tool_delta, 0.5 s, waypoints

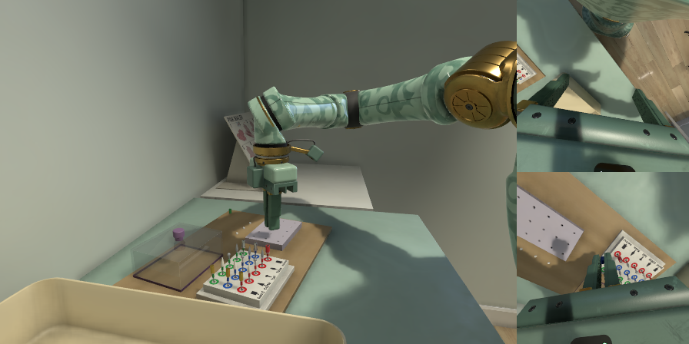R 26 239 569, 1 100 0, 40 0 -92, 7. L 273 16 189, 0 100 0, 40 0 -92, 110. Base. Camera 335, 0 24 97, 100 0 0

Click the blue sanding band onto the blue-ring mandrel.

R461509504500499500493 L500500500500500500500 B500500500
